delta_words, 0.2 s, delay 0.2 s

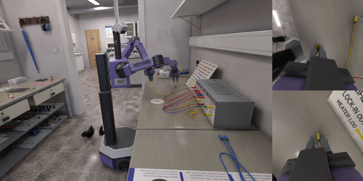R 393 414 1532, 22 91 36, 86 0 -52, 26. L 133 373 1480, 22 91 36, 85 0 -52, 11. Base. Camera 486, -2 31 95, 100 6 0

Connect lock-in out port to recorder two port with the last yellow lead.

R left 1 down 22 cw 2 L right 0 close 11 B500500500
